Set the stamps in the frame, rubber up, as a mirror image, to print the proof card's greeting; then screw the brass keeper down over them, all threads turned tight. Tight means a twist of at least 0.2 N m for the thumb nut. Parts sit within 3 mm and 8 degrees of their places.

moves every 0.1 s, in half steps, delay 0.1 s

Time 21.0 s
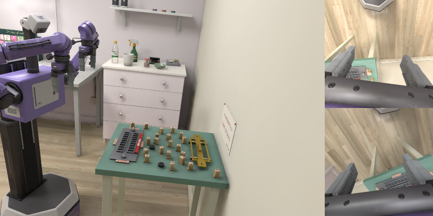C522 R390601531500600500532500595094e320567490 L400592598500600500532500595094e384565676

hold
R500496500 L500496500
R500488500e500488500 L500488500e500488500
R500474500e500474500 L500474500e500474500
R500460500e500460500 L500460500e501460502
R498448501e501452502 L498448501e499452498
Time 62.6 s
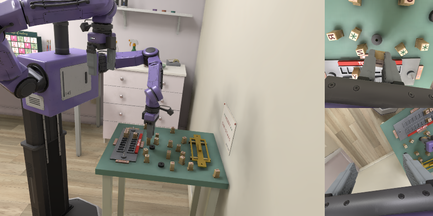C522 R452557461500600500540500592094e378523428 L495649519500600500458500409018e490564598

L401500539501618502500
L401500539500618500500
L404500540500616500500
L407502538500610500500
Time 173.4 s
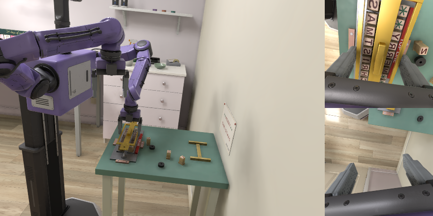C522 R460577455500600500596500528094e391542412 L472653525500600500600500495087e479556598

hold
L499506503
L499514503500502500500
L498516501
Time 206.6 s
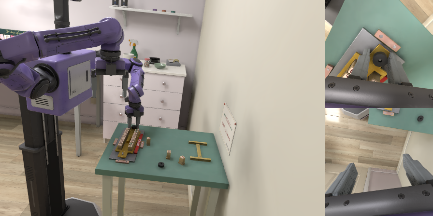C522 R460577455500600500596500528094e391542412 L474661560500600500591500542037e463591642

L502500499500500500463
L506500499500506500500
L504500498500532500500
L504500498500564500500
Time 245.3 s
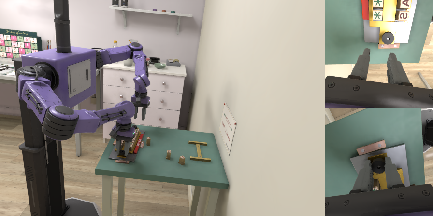C522 R469661492500600500402500519027e430589420 L482648565500600500403500525037e463566642

R500500500500506500510
hold
hold
hold
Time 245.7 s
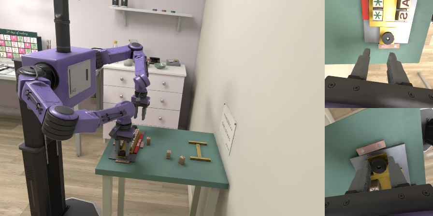C522 R469661492500600500402500521037e430590420 L482648565500600500403500525037e463566642

hold
hold
R498470501 L500474515500494500500
R497438499 L500448533500490500500
R494418492 L499430564500482500500
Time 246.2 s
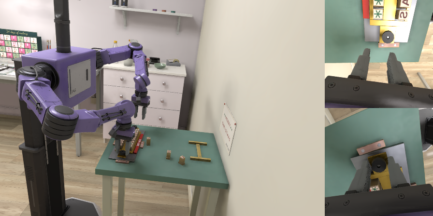C522 R469657492500600500402500521037e429588420 L482644567500600500403500523037e460565645

R486420480500502500500 L495430586500478500500
R478424462500504500500e459472464 L496442583500478500500
R469426446500506500500e446468459 L496458563500482500500
R464428435500506500500e433468456 L498476534
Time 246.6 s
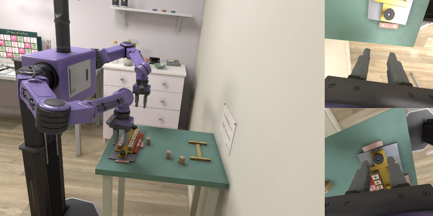C522 R466643487501600500403501523037e423582414 L481634581501600499401501511037e446569657

R465432433501506502500
R470448445
R478470462499504503500
R486486480
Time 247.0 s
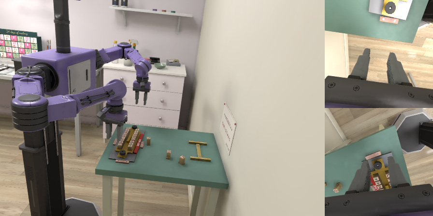C522 R460633477500600501403500526037e412577408 L481632582500600500400500509037e444569658

hold
hold
L500500500
hold
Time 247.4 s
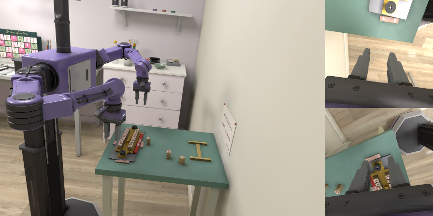C522 R460632476500600500404500527037e411576407 L481632583500600500400500509037e444569658

hold
hold
hold
hold
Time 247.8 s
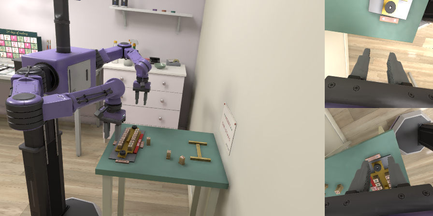C522 R460632476500600500404500527037e411576407 L481632583500600500400500509037e444569658

hold
hold
hold
hold
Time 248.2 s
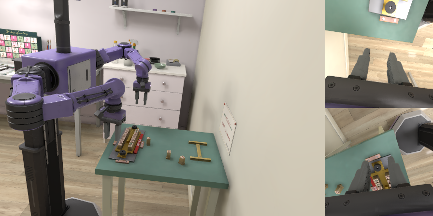C522 R460632476500600500404500527037e411576407 L481632583500600500400500509037e444569658

done
